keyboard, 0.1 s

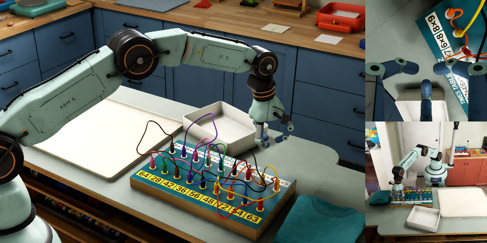R 234 739 1181, 18 98 -1, -98 18 8, 26, tips 0 -21 133, 18 11 133, -18 11 133. Base. Camera 1669, -1 49 87, 100 2 0

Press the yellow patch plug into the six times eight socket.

> r9 z4 thumb 0 -1 0 index 1 0 0 middle -2 0 0
